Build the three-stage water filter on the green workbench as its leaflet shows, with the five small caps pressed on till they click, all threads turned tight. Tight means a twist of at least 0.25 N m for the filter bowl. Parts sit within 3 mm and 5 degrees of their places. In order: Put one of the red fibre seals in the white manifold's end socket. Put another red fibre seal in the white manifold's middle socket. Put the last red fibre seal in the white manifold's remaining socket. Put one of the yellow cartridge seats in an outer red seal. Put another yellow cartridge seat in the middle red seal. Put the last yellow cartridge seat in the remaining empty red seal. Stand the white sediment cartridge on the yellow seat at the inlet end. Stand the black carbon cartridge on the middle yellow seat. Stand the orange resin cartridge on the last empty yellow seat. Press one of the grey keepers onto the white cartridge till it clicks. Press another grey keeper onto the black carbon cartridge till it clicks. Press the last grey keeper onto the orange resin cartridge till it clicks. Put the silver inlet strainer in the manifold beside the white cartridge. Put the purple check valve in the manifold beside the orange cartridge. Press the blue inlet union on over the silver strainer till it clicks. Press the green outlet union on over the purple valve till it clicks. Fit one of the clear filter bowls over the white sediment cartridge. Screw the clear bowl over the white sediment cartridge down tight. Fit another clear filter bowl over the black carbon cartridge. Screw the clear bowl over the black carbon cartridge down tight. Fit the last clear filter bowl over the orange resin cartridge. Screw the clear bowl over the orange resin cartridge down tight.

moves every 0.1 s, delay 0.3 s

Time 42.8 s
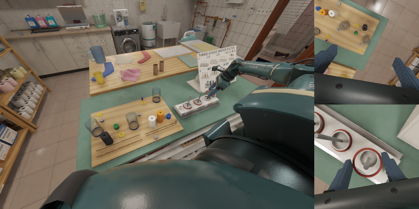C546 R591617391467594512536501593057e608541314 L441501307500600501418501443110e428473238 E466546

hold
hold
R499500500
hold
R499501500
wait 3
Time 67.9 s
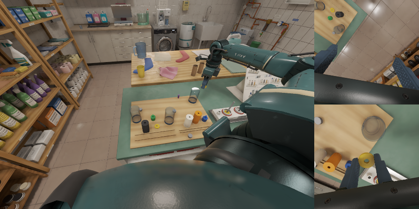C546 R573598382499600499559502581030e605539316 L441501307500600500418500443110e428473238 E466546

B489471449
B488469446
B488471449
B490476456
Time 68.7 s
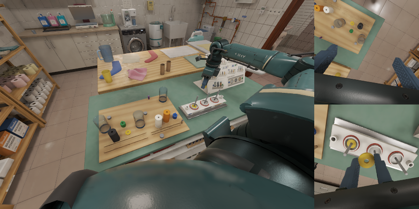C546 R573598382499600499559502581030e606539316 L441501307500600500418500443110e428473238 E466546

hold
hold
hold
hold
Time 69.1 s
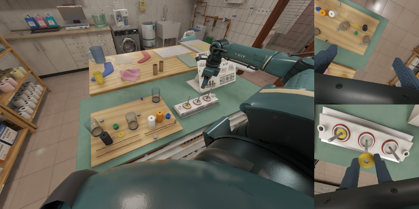C546 R573597382499600499559501581030e606539316 L441501307500600500418500443110e428473238 E466546

hold
hold
hold
R500510500
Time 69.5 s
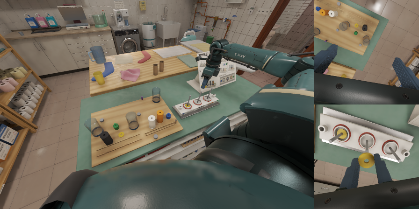C546 R573598382499600499559501581030e606539316 L441501307500600501418500443110e428473238 E466546

R500520500
R501522501
R501519501
R500514500
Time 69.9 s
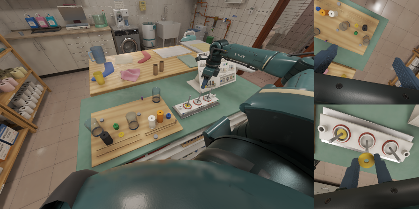C546 R573599382499600499559501581030e606539317 L441501307500600501418501443110e428473238 E466546

R499508500
R500506500
R500506500
hold
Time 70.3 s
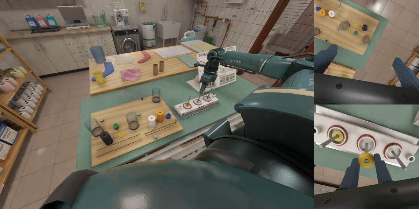C546 R573607383500600499559501581030e605540317 L441501307500600501418500443110e428473238 E466546

hold
hold
hold
R500511500
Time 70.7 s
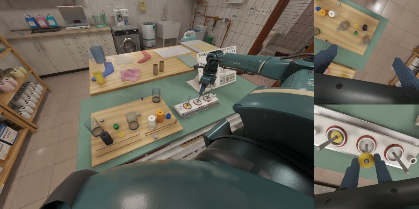C546 R573609383500600499559501581030e605540318 L441501307500600501418500443110e428473238 E466546

R500521500
R500527499
R500528499
R501528499
R501525499
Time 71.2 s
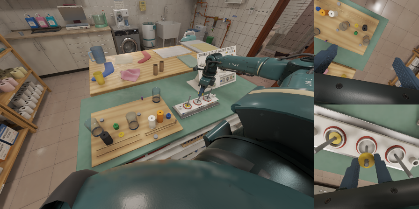C546 R573614383500600499559501581030e605540319 L441501307500600501418501443110e428473238 E466546

R500519499
R500512499500500500511
hold
R501501500
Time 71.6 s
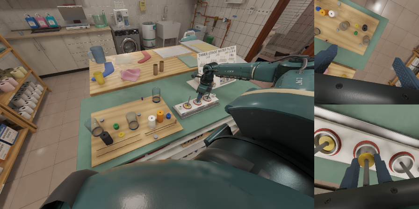C546 R573625382499600499559501581030e602541321 L441501307500600501418501443110e428473238 E466546

hold
R500499500
R499491500
R498479500
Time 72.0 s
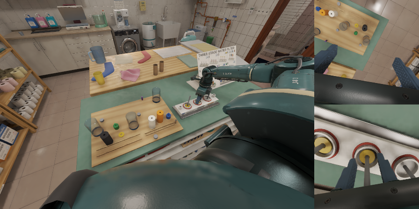C546 R573628382499600499559501581040e602542322 L441501307500600501418501443110e428473238 E466546

R495465500500501500500
R488456499500503500500
R478455498500508500500
R467461497500513500500
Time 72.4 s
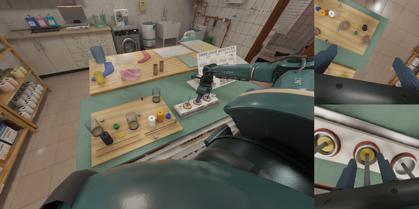C546 R573624382499600499559501581041e603541320 L441501307500600501418500443110e428473238 E466546

R456474495499514500500
R449487493499514500506e482493518 Le500500499
R447496488500513500500
R448499483500513500500
